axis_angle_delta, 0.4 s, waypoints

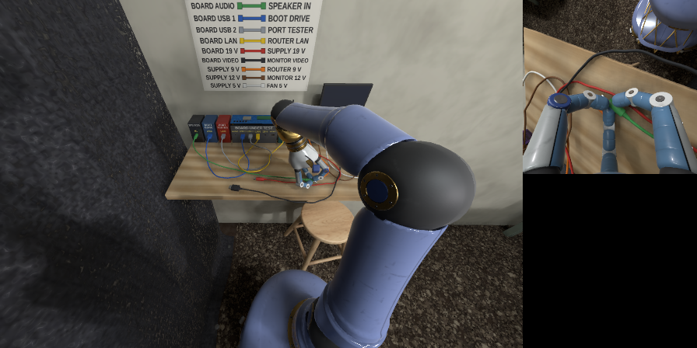R 431 -23 12, -10 -45 -89, 21 86 -46, 8, tips 0 -10 130, 12 5 133, -11 5 133. Base. Head 0 44. Camera 22 151 440, 72 0 -69, 0 -100 0

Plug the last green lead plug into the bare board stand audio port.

position: 3.2 1.8 0.6; rotation: 0.03 0.01 1.00 11.7; gripper: 0.0; thumb: 0.0 0.5 -0.3; index: -1.1 -0.4 -0.7; middle: 1.0 -0.4 -0.7
base: 0.0 0.0 0.0
